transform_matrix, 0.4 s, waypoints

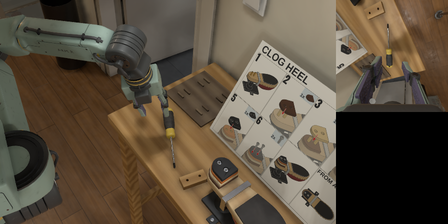R 556 140 969, 26 11 -96, -91 36 -20, 46. Base. Camera 319 -461 1691, 28 60 -75, 91 -42 0
matrix: -0.320 -0.912 0.255 0.556 -0.929 0.355 0.107 0.140 -0.188 -0.203 -0.961 0.969; gripper: 0.046
base: 0.000 0.000 0.000

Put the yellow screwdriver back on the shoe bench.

done
